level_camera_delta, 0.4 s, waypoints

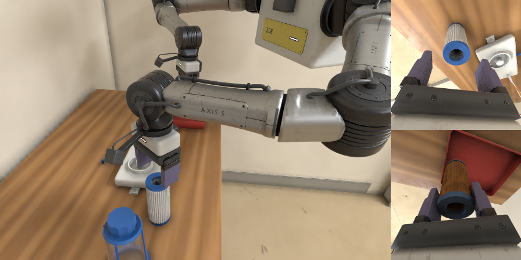R -16 368 871, 0 100 0, -38 0 93, 53. L -68 368 419, 0 100 0, -69 0 72, 77. Base. Camera 529, 2 54 84, 100 -4 0

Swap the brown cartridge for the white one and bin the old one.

R505505565500500500490 L501500499 B499500500
